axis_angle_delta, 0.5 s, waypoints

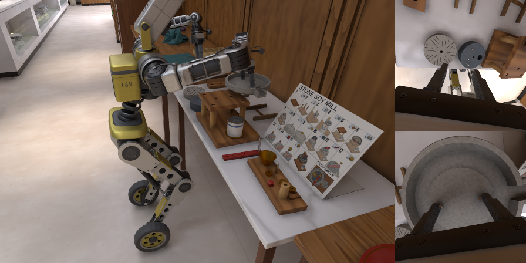R 520 -55 217, 26 0 -97, 0 -100 0, 90. L 381 294 253, 0 -35 -94, 0 -94 35, 50. Base. Camera -103 -1144 697, 26 80 -54, 95 -31 1

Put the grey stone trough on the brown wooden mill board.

right position: -10.9 -1.8 0.5; rotation: -0.35 -0.54 0.76 0.2; gripper: 8.0
left position: -0.1 0.0 0.0; rotation: 0.45 -0.89 0.12 0.1
base: 0.0 0.0 0.0
